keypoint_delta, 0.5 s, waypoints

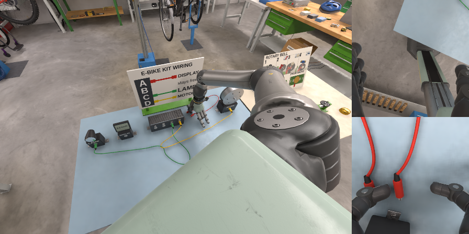R 130 748 552, -1 100 -1, 66 0 -75, 51, tips 0 -35 131, 23 98 133, 0 34 133, -23 101 131. L -400 244 27, 0 100 0, 78 0 62, 126, tips 0 76 145, 23 -74 147, 0 -74 147, -23 -74 147. Base. Head -38 54. Camera 761, 0 81 59, 100 0 0

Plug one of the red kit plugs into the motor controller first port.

R501507500496499505502499498t500500500i500505496m500500500r500502498 L500500499 B500500500
